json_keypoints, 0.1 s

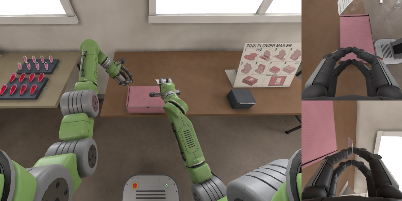R 594 -74 970, 90 9 -42, 42 4 91, 0, tips 18 -3 146, 18 7 146, -18 5 146, -18 -6 145. L 641 129 936, -5 -60 -80, -100 8 0, 0, tips 18 7 146, 18 -6 147, -18 -6 147, -18 6 147. Base. Head 0 55. Camera 105 0 1507, 57 0 -82, 0 -100 0
{"right": {"points": [485.3, -84.4, 1020.1, 589.5, -74.5, 960.6, 597.9, -73.7, 978.7], "thumb": [18.5, -3.4, 146.1], "index": [18.4, 7.4, 146.0], "middle": [-18.4, 5.4, 146.3], "ring": [-18.4, -5.7, 145.5]}, "left": {"points": [646.7, 200.9, 1032.2, 630.8, 129.9, 936.2, 650.7, 128.2, 936.2], "thumb": [18.4, 6.9, 146.5], "index": [18.4, -5.5, 146.8], "middle": [-18.4, -6.0, 147.0], "ring": [-18.4, 6.2, 146.8]}, "base": [0.0, 0.0, 0.000], "head": [-0.002, 0.960]}

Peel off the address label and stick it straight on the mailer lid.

{"right": {"points": [469.4, -18.0, 1020.6, 573.0, -15.4, 959.3, 581.8, -15.1, 977.5], "thumb": [18.4, 9.5, 139.3], "index": [18.4, -11.1, 136.0], "middle": [-18.4, -14.1, 136.2], "ring": [-18.4, 9.8, 138.0]}, "left": {"points": [646.9, 200.9, 1032.1, 631.0, 129.9, 936.2, 651.0, 128.3, 936.2], "thumb": [18.5, 3.5, 144.9], "index": [18.4, 0.3, 144.5], "middle": [-18.4, -0.2, 144.4], "ring": [-18.4, 0.4, 144.2]}, "base": [0.0, -0.1, 0.000]}
